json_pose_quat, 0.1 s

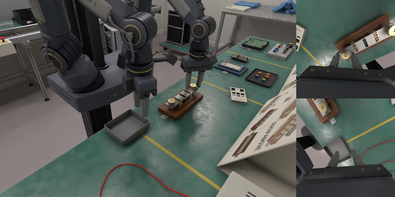R 434 -175 114, 0 0 -100, 92 -40 0, 42. L 437 121 61, -1 0 -100, -59 -81 0, 35. Base. Camera 741 -479 461, -55 60 -59, 74 68 0
{"right": {"position": [0.434, -0.175, 0.114], "rotation": [0.000, 0.837, 0.547, 0.001], "gripper": 0.042}, "left": {"position": [0.437, 0.121, 0.061], "rotation": [0.000, -0.951, 0.309, 0.004], "gripper": 0.035}, "base": [0.000, 0.000, 0.000]}

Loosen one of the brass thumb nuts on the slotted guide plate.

{"left": {"position": [0.436, 0.121, 0.060], "rotation": [0.001, -0.848, 0.530, 0.004]}}
